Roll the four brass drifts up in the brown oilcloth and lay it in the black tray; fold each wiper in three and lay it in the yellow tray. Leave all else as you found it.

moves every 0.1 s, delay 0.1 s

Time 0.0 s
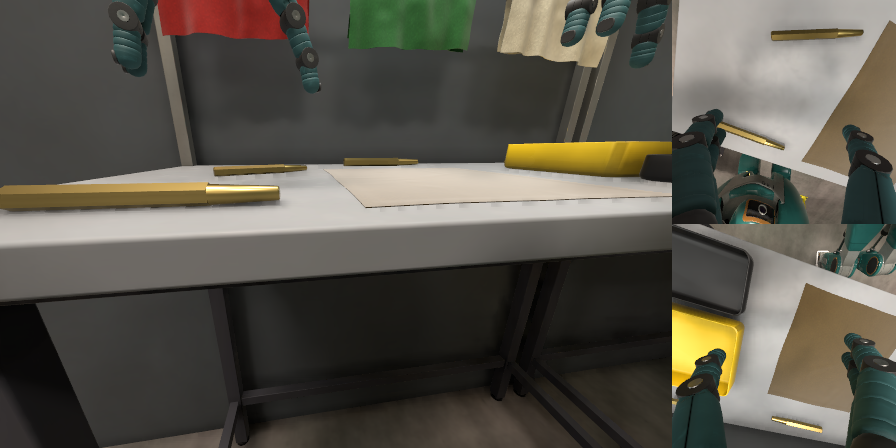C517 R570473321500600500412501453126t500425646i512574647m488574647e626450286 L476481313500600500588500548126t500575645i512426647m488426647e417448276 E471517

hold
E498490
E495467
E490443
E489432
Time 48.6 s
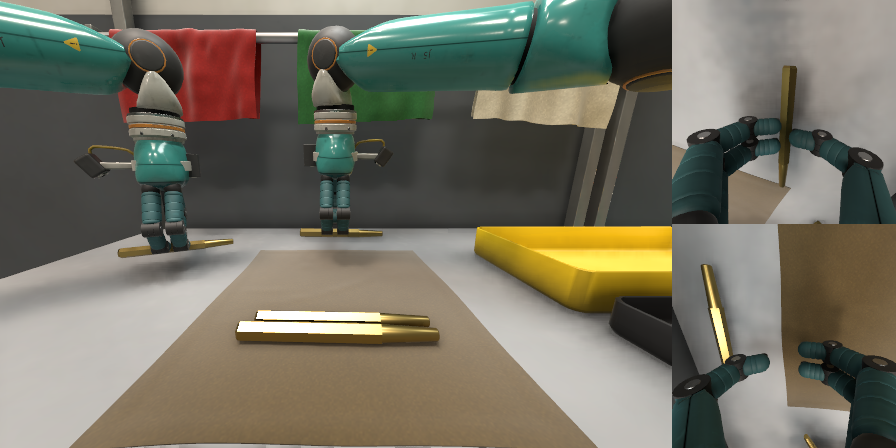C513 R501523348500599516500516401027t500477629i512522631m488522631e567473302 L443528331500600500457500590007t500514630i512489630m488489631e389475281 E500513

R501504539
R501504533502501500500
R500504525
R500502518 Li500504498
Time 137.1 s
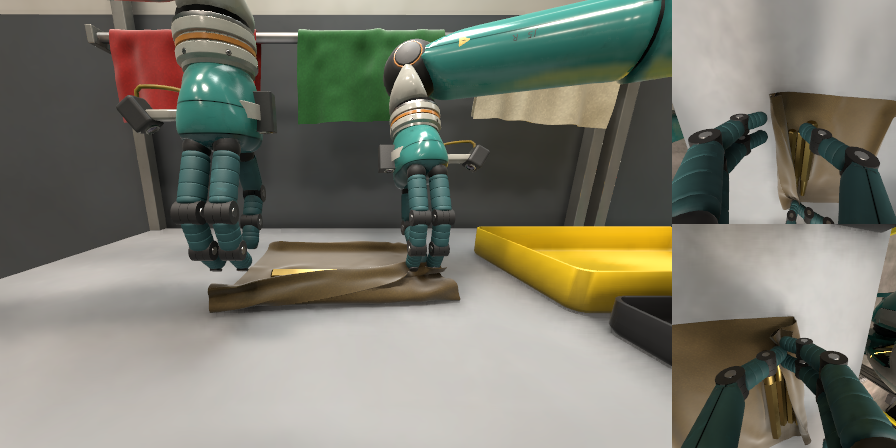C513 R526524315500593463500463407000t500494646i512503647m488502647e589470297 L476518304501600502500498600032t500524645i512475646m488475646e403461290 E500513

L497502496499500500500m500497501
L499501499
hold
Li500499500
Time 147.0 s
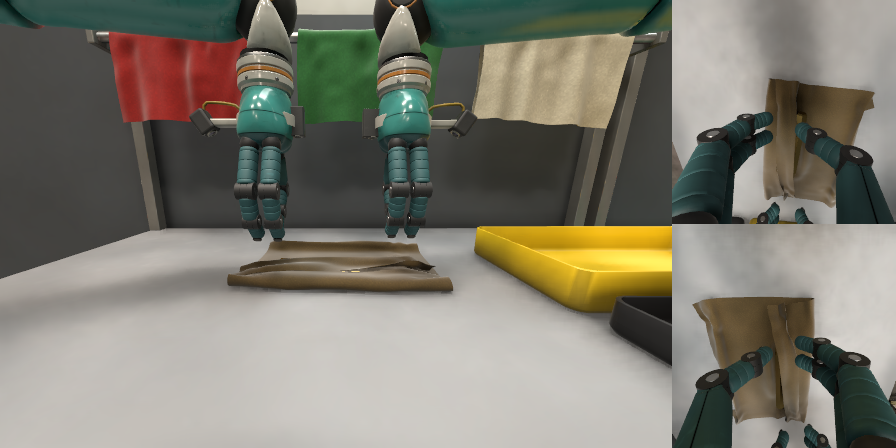C513 R520516323500600497500497400030t500476646i512523647m488522646e589462297 L482516320500600497500503600030t500524645i512477646m488477647e413461295 E500513

R495504493514500500500 L510504497515500500500
R495506494516500500500i500502500 L509505497516500500500
R495509496516500500500 L508507498515500500500
R496511498514500500500e503499499 L506510499514500499500
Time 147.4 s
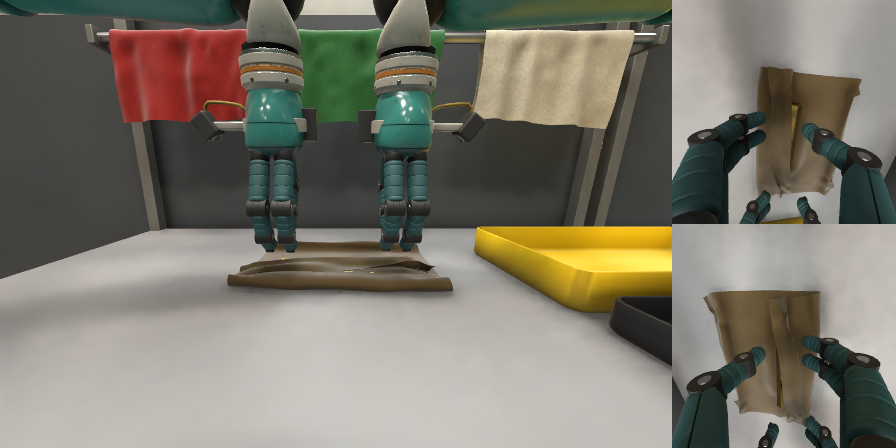C513 R518518322500599517500517401040t500471646i512528647m488528646e591462296 L486518320500599516500484599040t500529645i512472646m488472647e413460295 E500513

R497513499512500500500 L505512499512500499500
R498512500509499500500 L503511499510500500500
R499510501506499500500 L502509500507500500500
R500505501503500500500 L502505500
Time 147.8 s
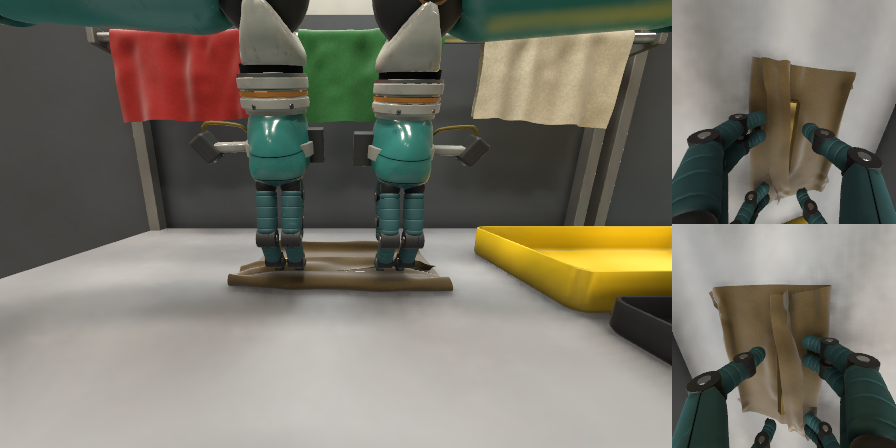C513 R517523322500594534500534406040t500471646i512528647m488528646e592463296 L488523320500594534499466594040t500529645i512472646m488472647e414462296 E500513

R500502500
L500501500
hold
hold
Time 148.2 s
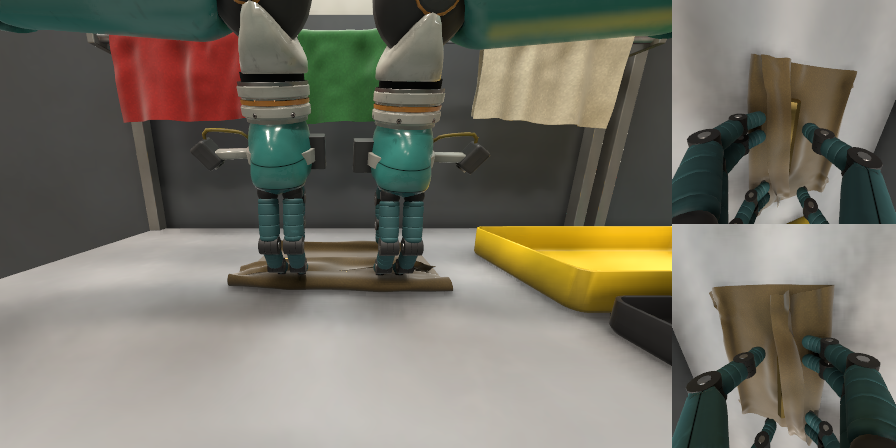C513 R517524322500594534500534406040t500471646i512528647m488528646e592464296 L488523320500594534499466594040t500529645i512472646m488472647e414462296 E500513

hold
R500501502 L500501502
R500501505 L500502505
R500501508 L500502507
R500501510 L500501509
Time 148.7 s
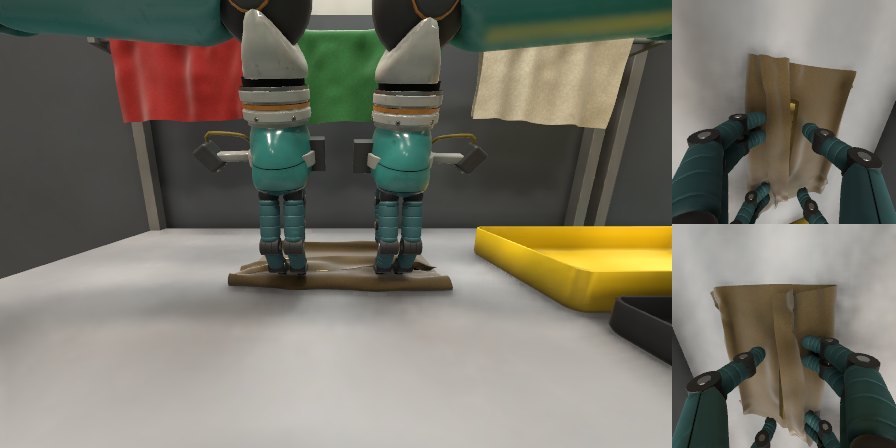C513 R517524323500594534500534406040t500471646i512528647m488528646e591464296 L488524322500594534499466594040t500529645i512472646m488472647e414463296 E500513

R500500509 L500500509
R500499508 L500499509
R500499506 L500499507
R500499504 L500499504
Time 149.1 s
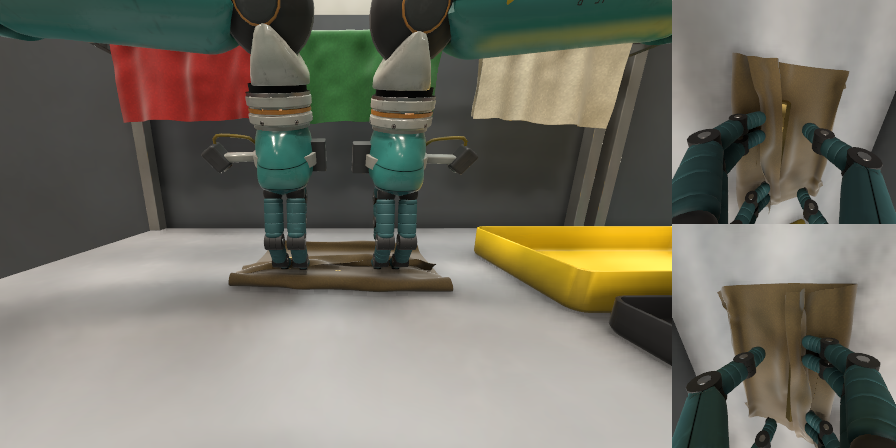C513 R517524327500594534500534406040t500471646i512528647m488528646e591464296 L488524325500594534499466594040t500529645i512472646m488471647e414463296 E500513

R500499502
hold
hold
R500499502 L500499503
R500498505 L500498505
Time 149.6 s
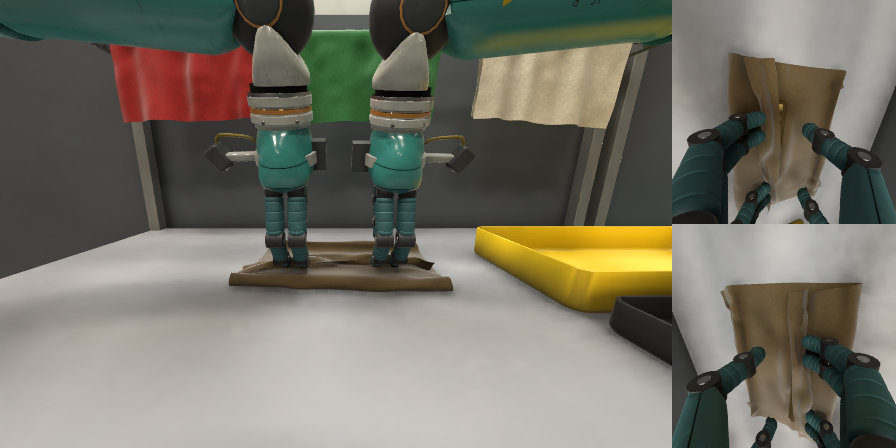C513 R517524328500594534500534406040t500471646i512528647m488528646e591464296 L488524326500594534499466594040t500529645i512472646m488471647e414463296 E500513

R500497508 L500497507
R500497509 L500497509
R500498510 L500498511
R500500510 L500499511
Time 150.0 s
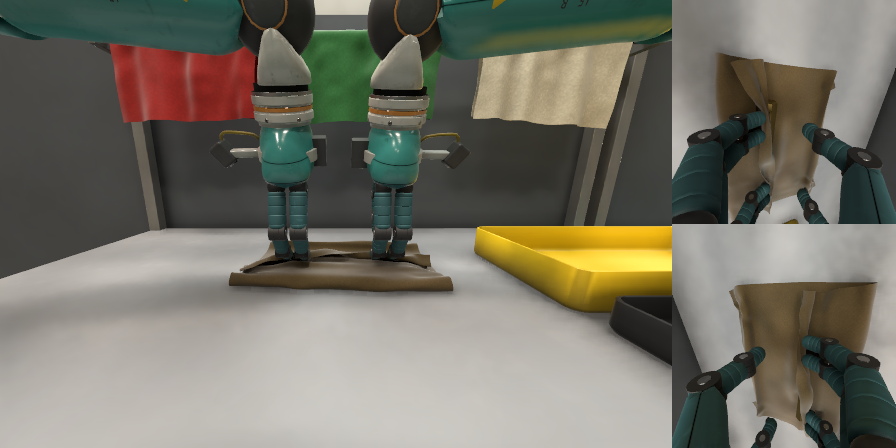C513 R517522331500594534500534406040t500471646i512528647m488528646e590464296 L488522330500594534499466594040t500529645i512472646m488471647e414463296 E500513

R500501511 L500500511
R500502511 L500501510
R500504510 L500503510
R500505509 L500504509
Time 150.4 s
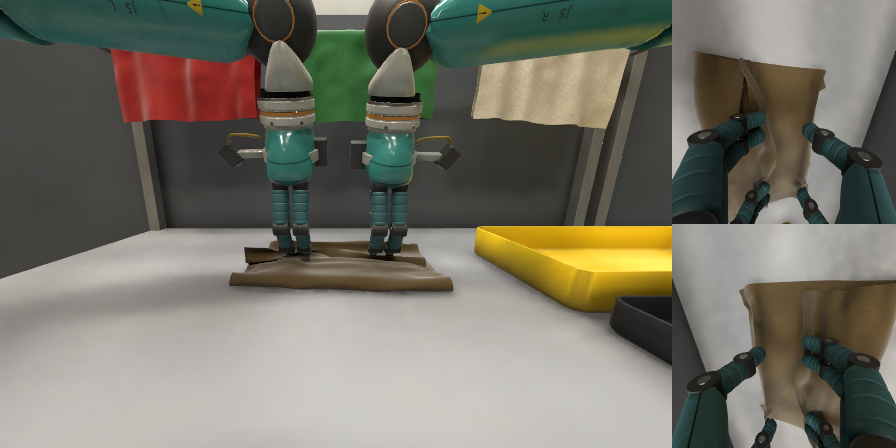C513 R517523336500594534500534406040t500471646i512528647m488528646e589464297 L488523334500594534499466594040t500529645i512472646m488471647e415463296 E500513

R500505508 L500505508e503500501
R500505506 L500505506
R500504504 L500504504
R500503503 L500504503
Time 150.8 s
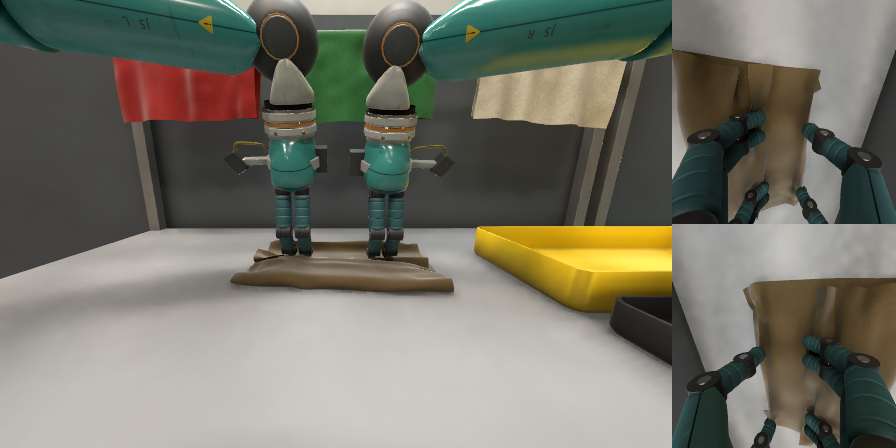C513 R517525339500594534500534406040t500471646i512528647m488528646e589466297 L488525337500594534499466594040t500529645i512472646m488471647e416464297 E500513

R500501502
hold
hold
R499499498 L501499498
R498499495 L501498496
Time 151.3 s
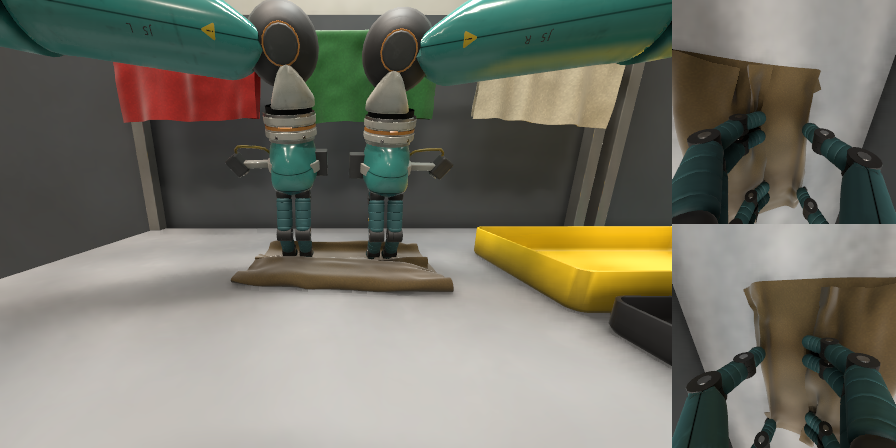C513 R517526339500594534500534406040t500471646i512528647m488528646e588466297 L488525338500594534499466594040t500529645i512472646m488472647e416464297 E500513

R497498492 L501497494
R496498489 L501497492
R497497488 L501497491
R499497488 L500498491i500499501
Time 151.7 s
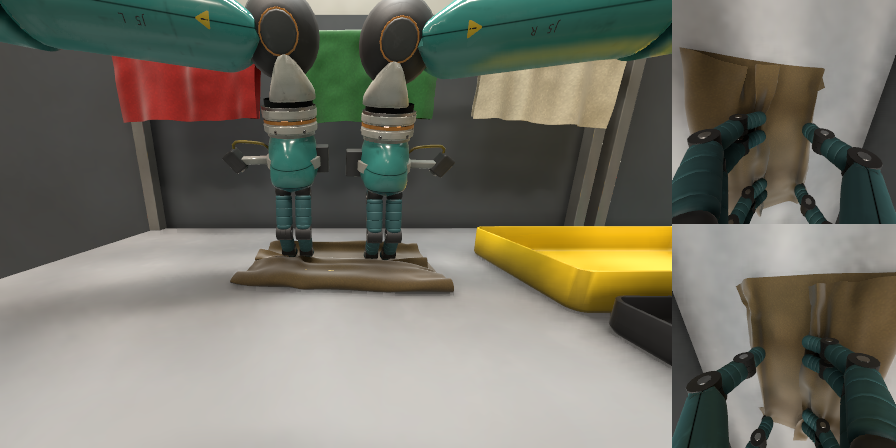C513 R516525336500594534500534406040t500471646i512528647m488528646e588466297 L488524335500594534499466594040t500529645i512473646m488472647e416464297 E500513

R500497488 L500498491i500498501
R500498488500500500500 L500499491
R500499488 L500500491
R500500488m500503501e502496499 L500501491
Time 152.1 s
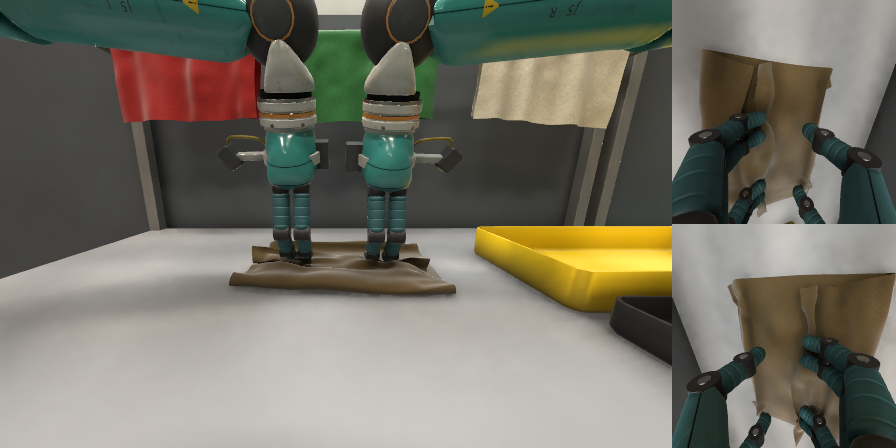C513 R516523330500594535500535406039t500471646i512527647m488526646e589465297 L488523331500594534499466594040t500529645i512472647m488472647e415463296 E500513

R500501489m500504501 L500501492i500498500
R500501491 L500501493i500499500
R500501493m500503501 L500501495i500501500
R500500495m500500501 L500500497
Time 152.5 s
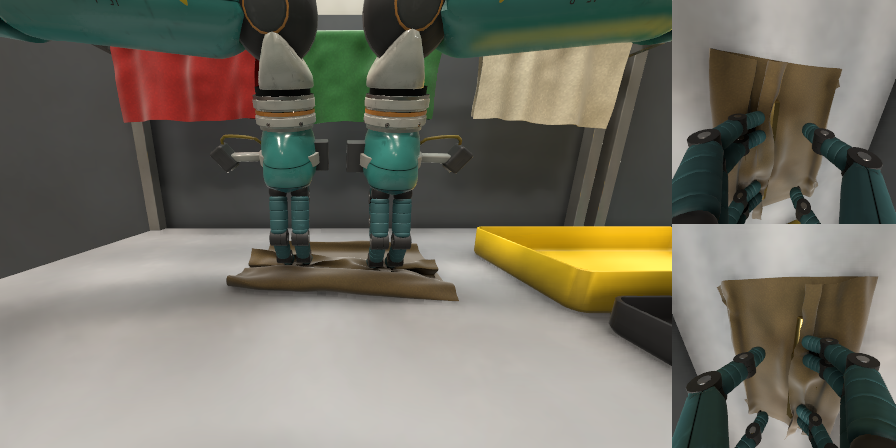C513 R516524326500594534500534406041t500471646i512527647m488529647e590464297 L488524328500594534499466594041t500529645i512471647m488472647e415463296 E500513

Rm500499500 L500500498
hold
hold
hold
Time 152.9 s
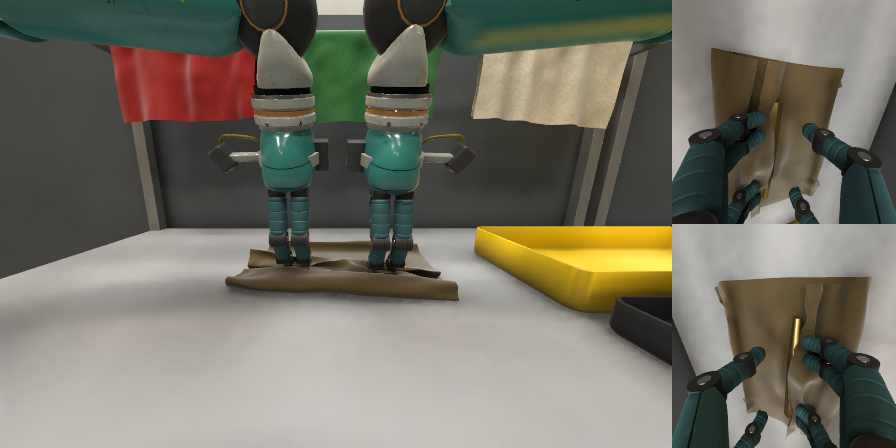C513 R516524325500594534500534406040t500471646i512527647m488528647e590464297 L488524327500594534499466594040t500529645i512472647m488472647e415463296 E500513

Rt500502500i500499500m500499500 L500499500t500499500i500502500m500501500
R500495501t500504499i500498499m500497499 L500495501t500498499i500503499m500502499
R500490503t500509498i500494499m500493499 L499491502t500492498i500507498m500507498
R503490510498500500500t500503499i500498499m500497499 L497491508498500500500t500498500i500503500m500502500
